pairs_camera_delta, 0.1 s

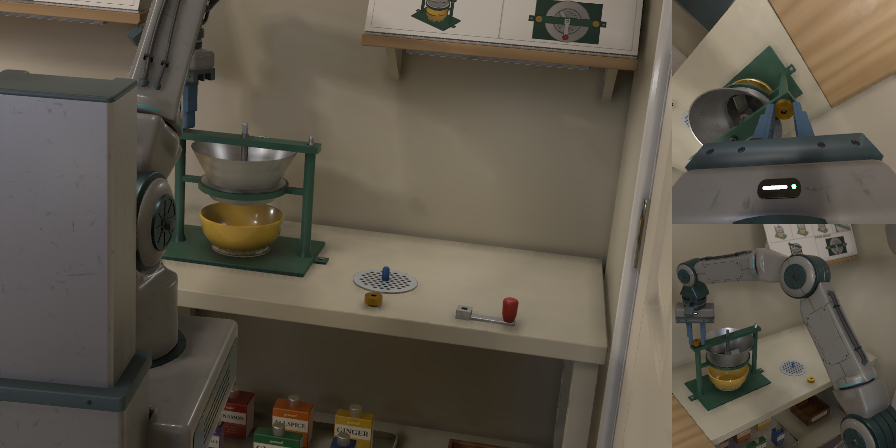R -258 -176 1874, -6 94 32, -73 -26 63, 25. Camera 1468, 6 -95 -31

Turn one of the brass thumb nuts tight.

position x=-1 y=+0 z=-1 rotation rx=-1.3 ry=+27.6 rz=+9.6 grip=-25
